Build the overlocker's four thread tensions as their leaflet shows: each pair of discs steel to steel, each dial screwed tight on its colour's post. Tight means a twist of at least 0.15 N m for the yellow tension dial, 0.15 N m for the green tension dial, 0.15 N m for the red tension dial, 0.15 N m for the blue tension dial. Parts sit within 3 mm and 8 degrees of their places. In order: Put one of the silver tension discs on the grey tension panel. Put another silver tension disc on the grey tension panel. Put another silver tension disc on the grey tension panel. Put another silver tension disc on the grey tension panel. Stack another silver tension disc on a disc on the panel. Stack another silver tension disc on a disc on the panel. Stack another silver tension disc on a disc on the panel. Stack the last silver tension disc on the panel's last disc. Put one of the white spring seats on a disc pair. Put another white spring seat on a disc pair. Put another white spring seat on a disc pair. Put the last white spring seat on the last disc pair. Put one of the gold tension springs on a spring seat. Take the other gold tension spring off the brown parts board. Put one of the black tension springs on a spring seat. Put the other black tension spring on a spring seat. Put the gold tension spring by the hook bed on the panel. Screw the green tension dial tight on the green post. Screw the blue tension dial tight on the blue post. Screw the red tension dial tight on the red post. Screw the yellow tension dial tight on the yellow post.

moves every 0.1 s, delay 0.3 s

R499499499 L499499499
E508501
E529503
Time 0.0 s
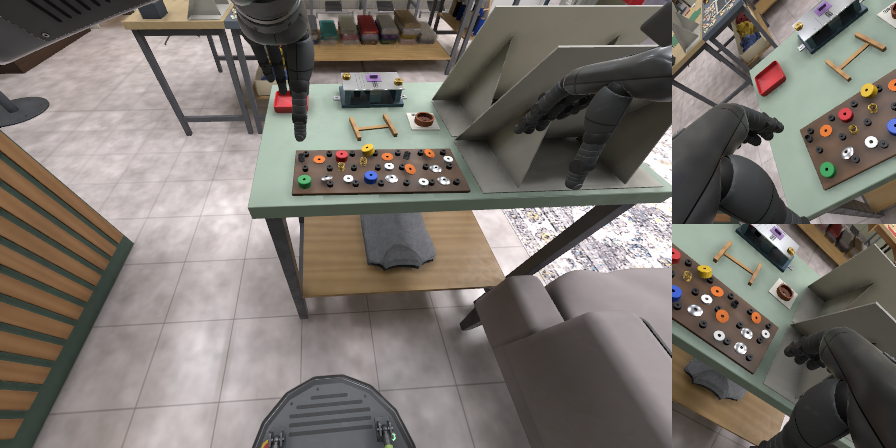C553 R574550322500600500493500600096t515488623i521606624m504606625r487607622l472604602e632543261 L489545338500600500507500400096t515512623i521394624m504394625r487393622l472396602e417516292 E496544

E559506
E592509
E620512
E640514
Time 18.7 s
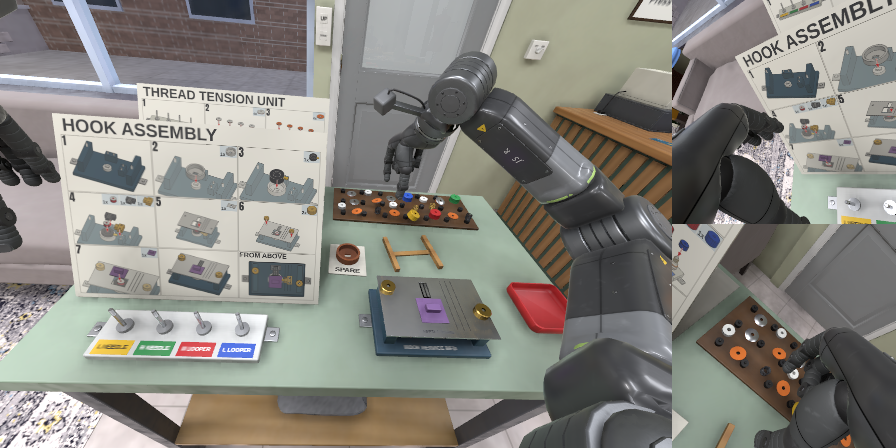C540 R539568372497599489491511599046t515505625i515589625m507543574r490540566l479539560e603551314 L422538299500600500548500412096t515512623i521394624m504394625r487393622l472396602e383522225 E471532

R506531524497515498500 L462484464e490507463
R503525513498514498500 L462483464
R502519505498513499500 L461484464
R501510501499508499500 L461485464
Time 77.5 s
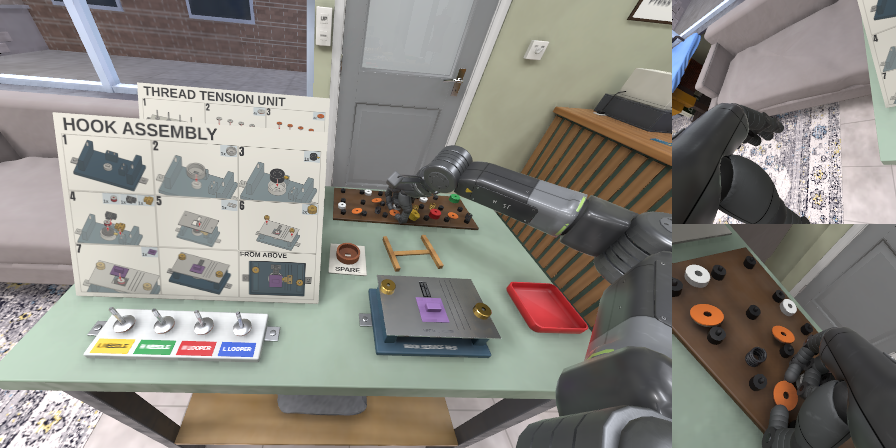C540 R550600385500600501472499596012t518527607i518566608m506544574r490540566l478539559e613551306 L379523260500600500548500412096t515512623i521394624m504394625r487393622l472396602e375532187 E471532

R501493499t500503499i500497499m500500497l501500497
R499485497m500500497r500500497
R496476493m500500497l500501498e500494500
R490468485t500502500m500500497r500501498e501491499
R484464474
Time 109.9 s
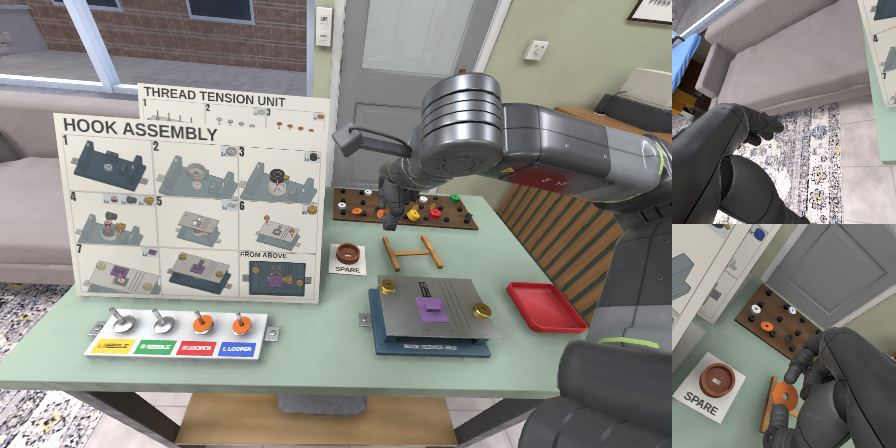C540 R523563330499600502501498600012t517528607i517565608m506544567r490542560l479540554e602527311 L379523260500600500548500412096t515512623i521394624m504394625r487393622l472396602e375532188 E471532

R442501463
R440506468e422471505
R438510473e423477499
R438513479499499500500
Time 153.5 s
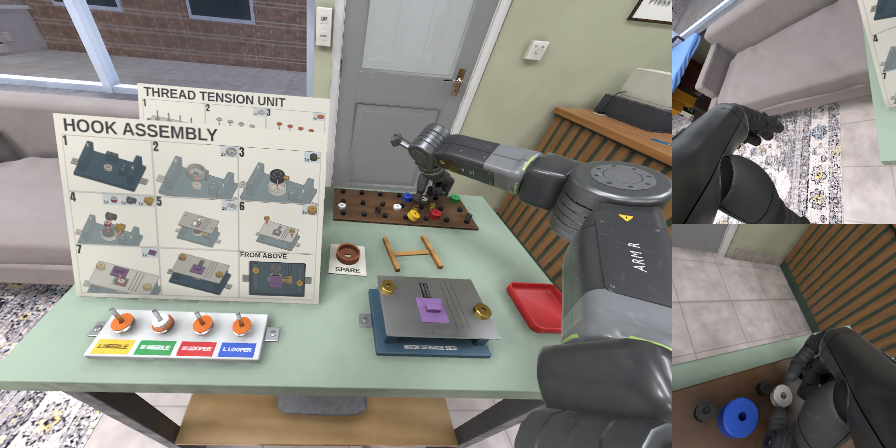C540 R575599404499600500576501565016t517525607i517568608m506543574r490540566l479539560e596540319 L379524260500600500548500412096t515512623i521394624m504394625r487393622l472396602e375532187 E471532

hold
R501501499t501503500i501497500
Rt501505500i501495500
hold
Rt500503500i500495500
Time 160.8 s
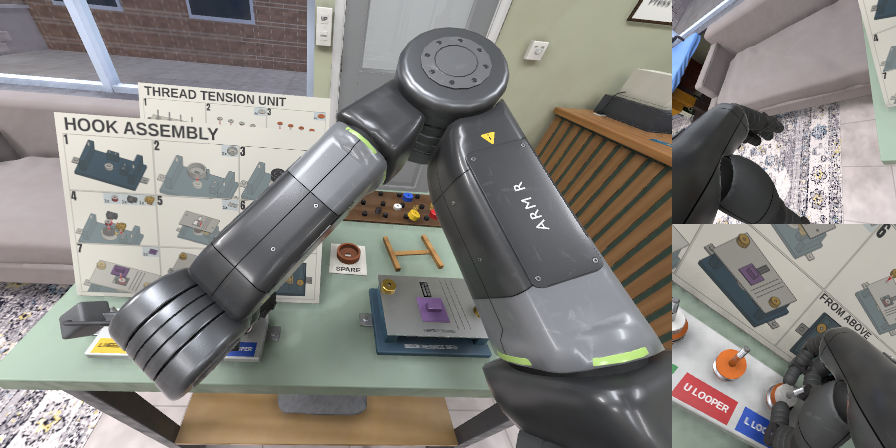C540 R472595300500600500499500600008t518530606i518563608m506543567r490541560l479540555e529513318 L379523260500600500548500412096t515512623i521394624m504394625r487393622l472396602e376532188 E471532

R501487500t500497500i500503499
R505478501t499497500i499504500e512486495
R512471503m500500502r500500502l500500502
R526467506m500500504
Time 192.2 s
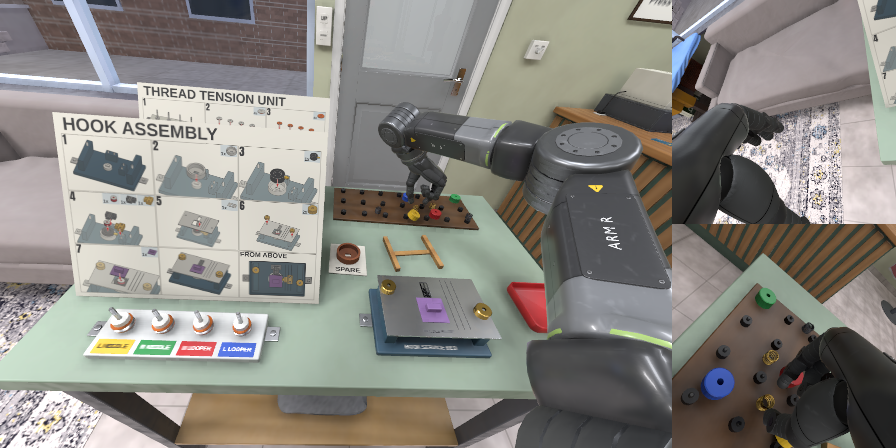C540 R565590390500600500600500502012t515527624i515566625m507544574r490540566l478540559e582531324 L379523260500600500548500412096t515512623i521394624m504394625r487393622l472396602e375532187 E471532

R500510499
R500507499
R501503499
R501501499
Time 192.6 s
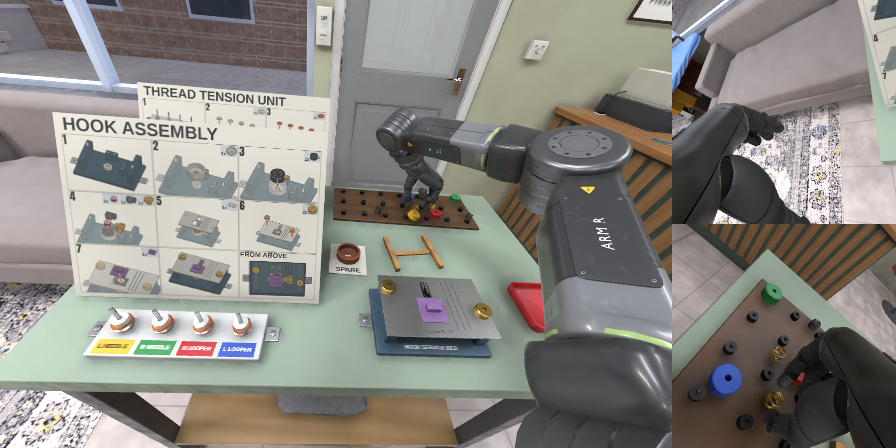C540 R564594390500600500600500502012t515527624i515566625m507544574r490540566l478540559e581533324 L379523260500600500548500412096t515512623i521394624m504394625r487393622l472396602e375532187 E471532

hold
hold
Rt500503500i500499500
Rt500505500i500496500
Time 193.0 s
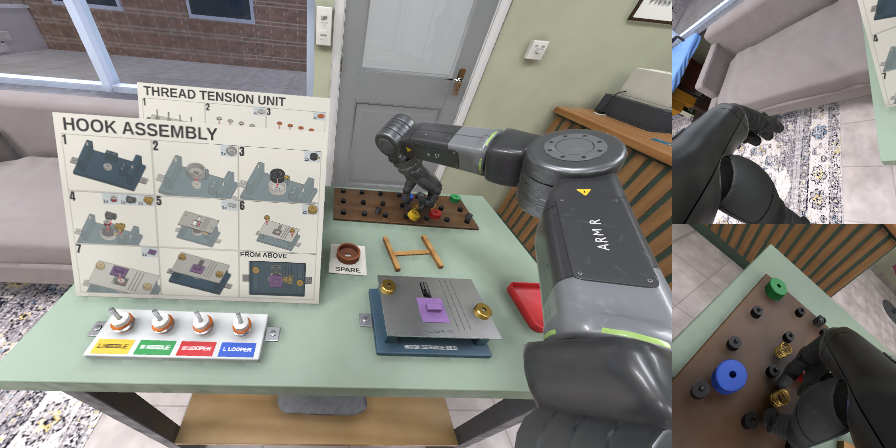C540 R564596390500600500600500502012t515527624i515566625m507544574r490540566l478540559e581534325 L379523260500600500548500412096t515512623i521394624m504394625r487393622l472396602e375532187 E471532

Rt500505500
Rt500505499i500496500
Ri500499500
Rt500504499i500498499m500500498r500500498l501500498
Rm500500497r500500497
Rm500500497l500500497
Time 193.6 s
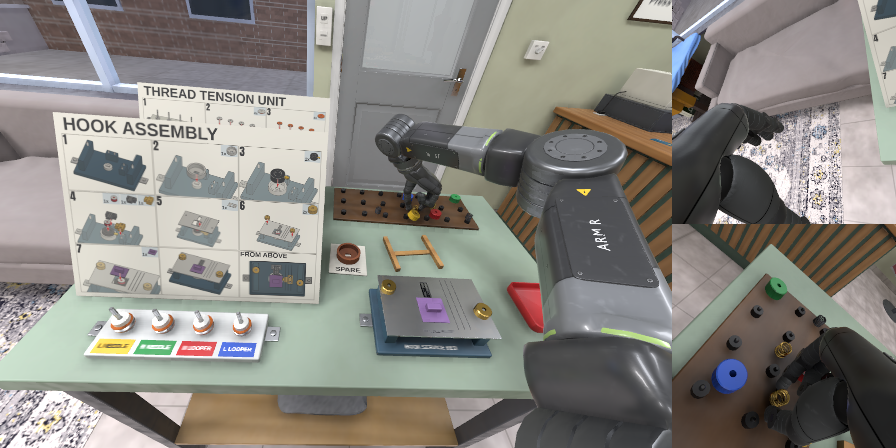C540 R564596390500600500600500502006t515532624i516562625m507544574r490540566l478540559e581534325 L379523260500600500548500412096t515512623i521394624m504394625r487393622l472396602e375532187 E471532

R500498499m500500497r500500498
R500495499r500501498
R500489499m500500498
R498481496500495501500
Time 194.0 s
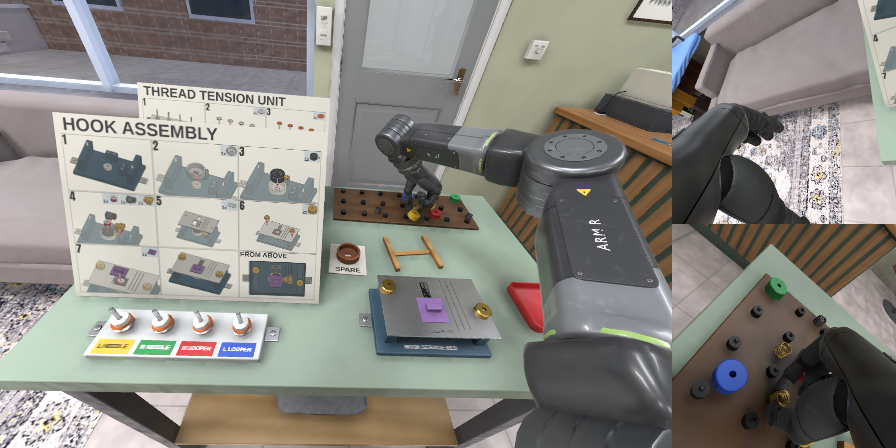C540 R565596390500600500600500502004t515533624i516561625m507544572r490540563l479540557e581534325 L379523260500600500548500412096t515512623i521394624m504394625r487393622l472396602e375532187 E471532

R495473492500490500500
R489467482500487500500
R481462473500485500500e516482486
R476461464500484500500e516482485
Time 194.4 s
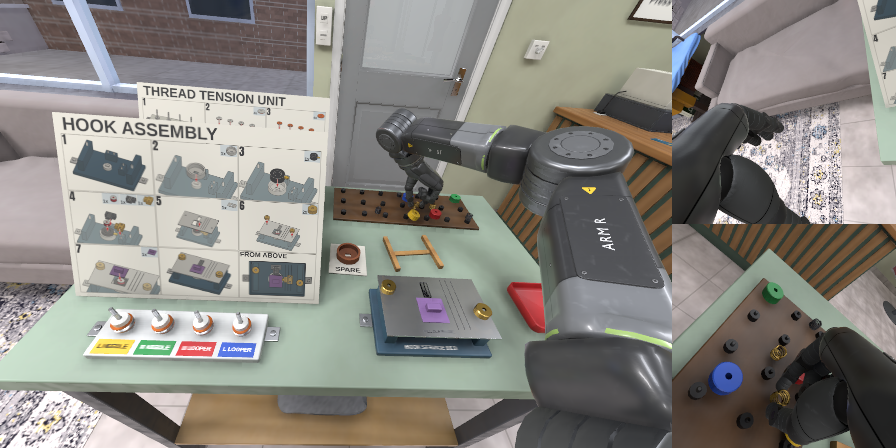C540 R564592390500600500600500505004t515533624i516561625m507544570r490541562l478540556e583532324 L379523260500600500548500412096t515512623i521394624m504394625r487393622l472396602e375532187 E471532

R473461458500485500500e512482486
R471464455500485500500t500502499
R468467452499484500500i500499500
R466472450499485500500
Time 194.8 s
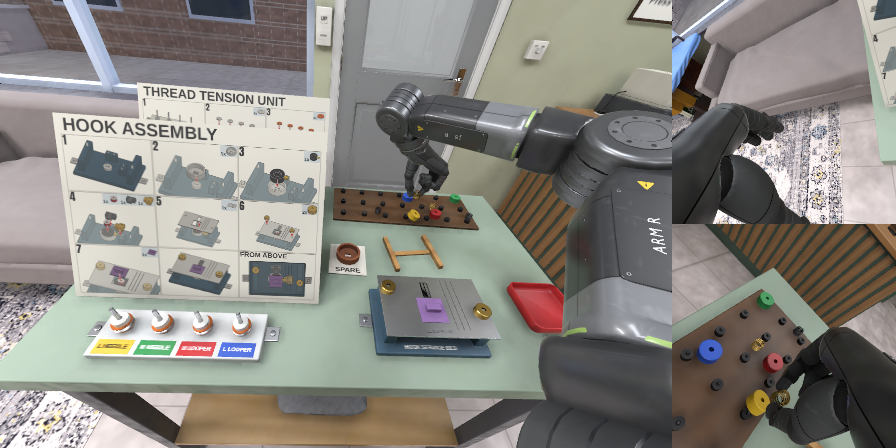C540 R557577380500600500597500526004t515533624i516561625m507544569r490541562l478540556e589525318 L379523260500600500548500412096t515512623i521394624m504394625r487393622l472396602e375532187 E471532

R465475450499485500500t500502500e494478492
R463480449499484500500i500498500e488475492
R460484449499484500500e483476495
R458491451499485500500e476479499
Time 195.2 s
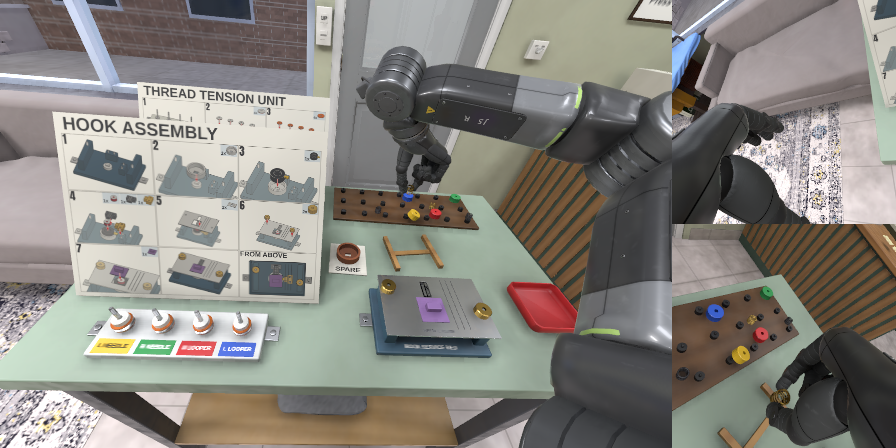C540 R541562357500600501587500549004t515534623i515562625m507544569r490541562l478540556e591516313 L379523260500600500548500412096t515512623i521394624m504394625r487393622l472396602e375532187 E471532

R455495452499485501500i500497499e470473495
R453501455499485501500t500502499e463471493
R450504457499485500500e457474495
R448509461499485500500e451481499
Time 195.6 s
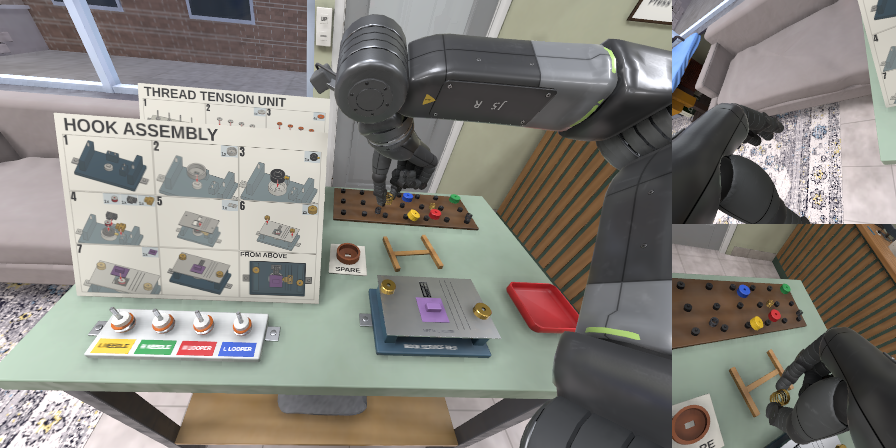C540 R526556339500600501575499566004t515534624i515562625m507544569r490541562l478540556e585509312 L379523260500600500548500412096t515512623i521394624m504394625r487393622l472396602e375532188 E471532

R446514464498484501500t500503500e448487500
R445517467498484501500e446492500
R445519470499485501500e443497499
R444521474499485501500e443502498
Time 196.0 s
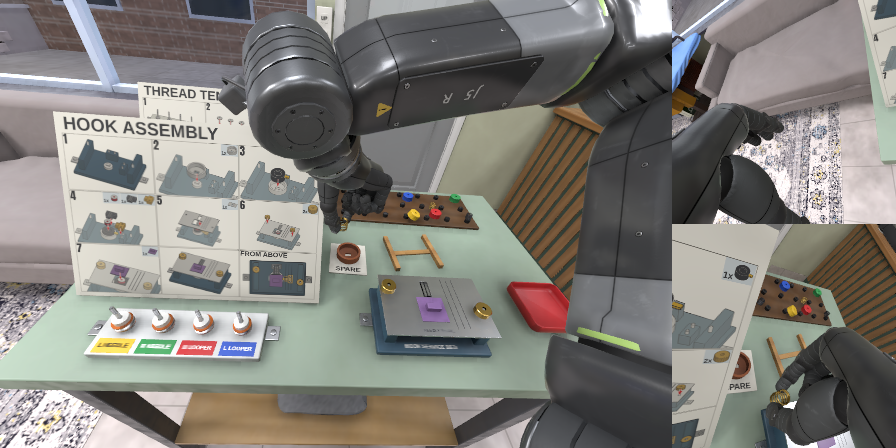C540 R503559319501600501556498583003t515534624i516561625m507544569r490541562l478540556e561496310 L379523260500600500548500412096t515512623i521394624m504394625r487393622l472396602e376532188 E471532

R443522476499484501500e444507497
R447523479499484501500e449511496
R453522483499484501500e456517500
R462519488500484501500e467518503
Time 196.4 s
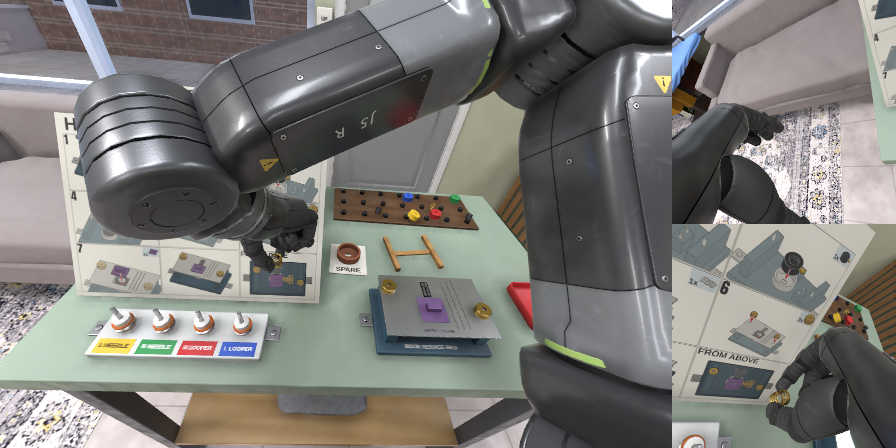C540 R479567308501600501536499593003t515534624i515561625m507544569r490541562l478540556e537496309 L379524260500600500548500412096t515512623i521394624m504394625r487393622l472396602e376532188 E471532

R471517491500485501500
R482514495499486502500
R492509498499487501500
R498505499500492501500
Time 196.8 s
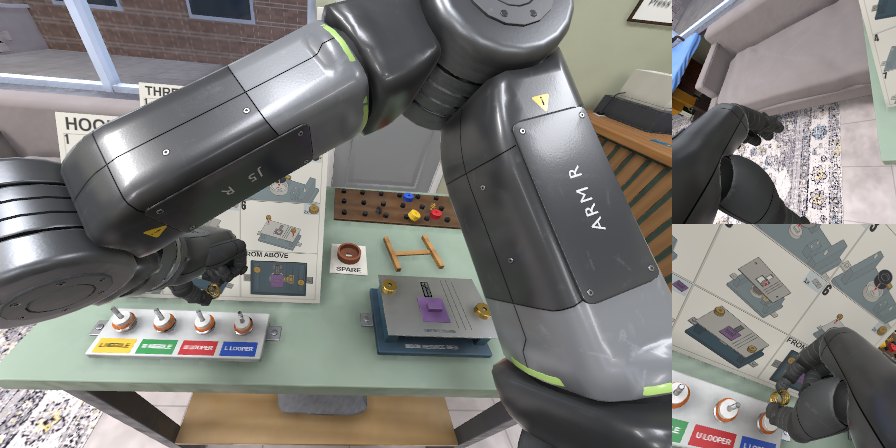C540 R462575302501600501516499599003t515534624i515561625m507544569r490541562l478540556e525501309 L379523260500600500548500412096t515512623i521394624m504394625r487393622l472396602e376532188 E471532

R500501499500497501500
hold
hold
R502501499
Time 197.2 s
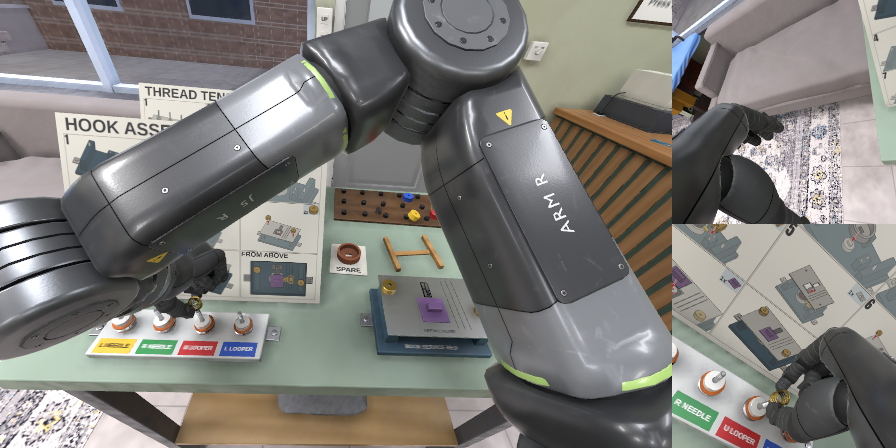C540 R457580300500600500499500600003t515534624i515561625m507544569r490541562l478540556e523505310 L379524260500600500548500412096t515512623i521394624m504394625r487393622l472396602e376532188 E471532

R502502499
R502504500
R501504500
R501504499
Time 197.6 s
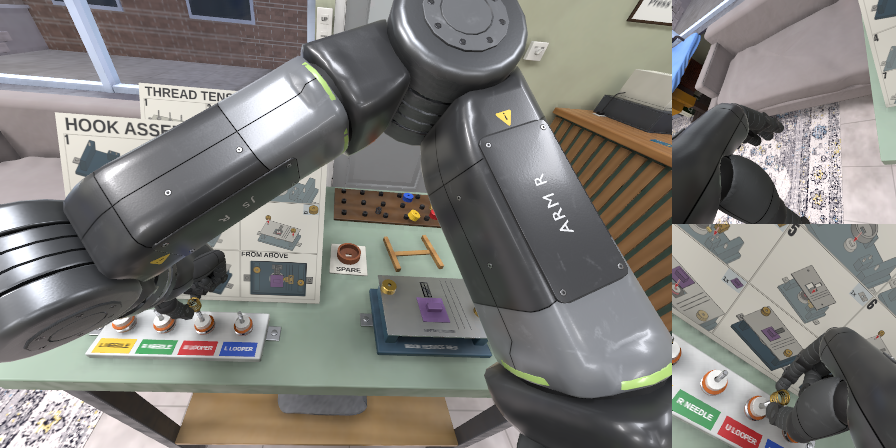C540 R456580300500600500498500600003t515534624i515561625m507544569r490541562l478540556e523505310 L379524260500600500548500412096t515512623i521394624m504394625r487393622l472396602e376532188 E471532

R501504499
R502507500
R502510500
R501510500
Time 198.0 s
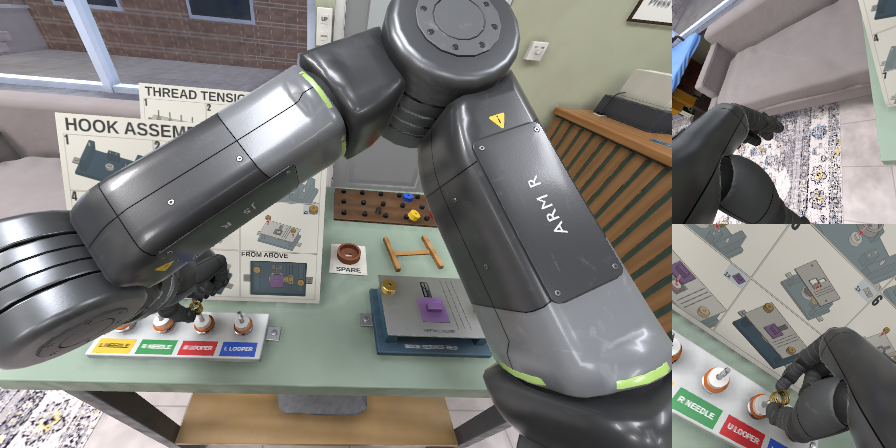C540 R456582300500600500498500600003t515534624i515561625m507544569r490541562l478540556e522506311 L379524260500600500548500412096t515512623i521394624m504394625r487393622l472396602e376532188 E471532

R501509500
R501506499
R502504499
hold
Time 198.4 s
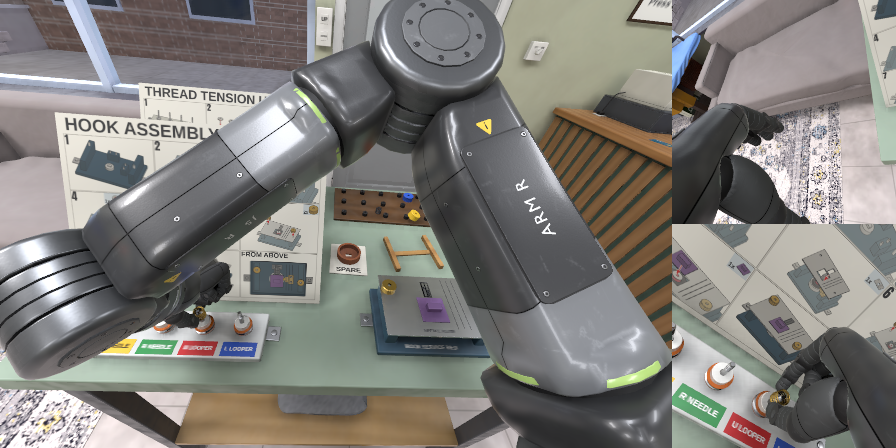C540 R457586300500600500498500600003t515534624i515561625m507544569r490541562l478540556e521508311 L379524260500600500548500412096t515512623i521394624m504394625r487393622l472396602e376532188 E471532

hold
R501499500
hold
Ri500498500
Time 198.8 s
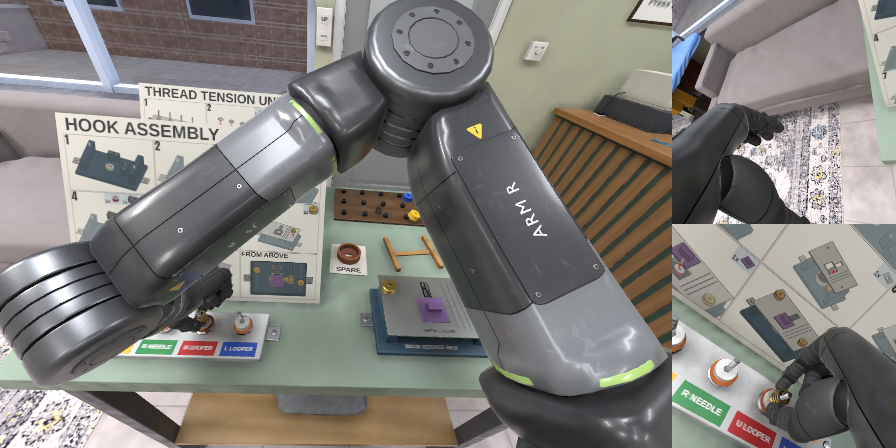C540 R457588300500600500498500600003t515534624i515561625m507544569r490541562l478540556e520509312 L379524260500600500548500412096t515512623i521394624m504394625r487393622l472396602e376532188 E471532

Rt500501500i500499500
Rt500499500i500501500
Rt500498500
Rt500498500i500502500
Rt500497500i500503500
Rt500495500i500504500m500500501r500500501l500500501
Ri499502500m500500502r500500502l500500502
Ri499501500m500499503
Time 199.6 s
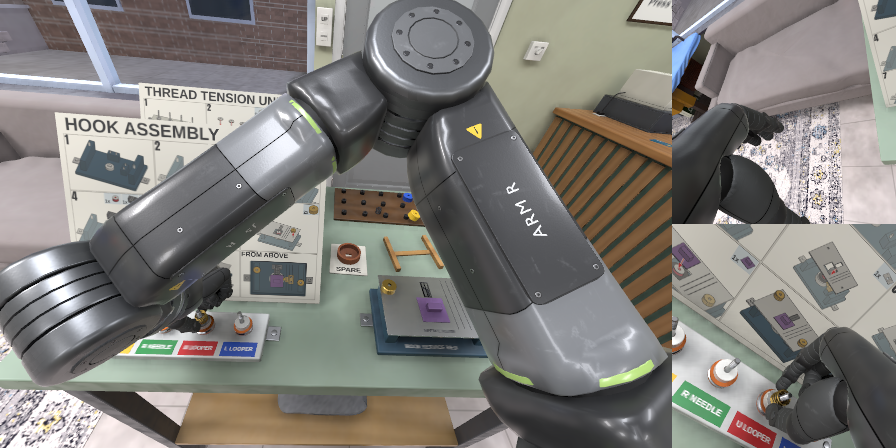C540 R457589300500600500498500600006t515532624i516563625m507544569r490541562l478540556e520509312 L379524260500600500548500412096t515512623i521394624m504394625r487393622l472396602e376532188 E471532

R501498500m500499503r500500502
Ri500501500m499500502r500500502l501500501
Rm499501502
R502498499r500499501
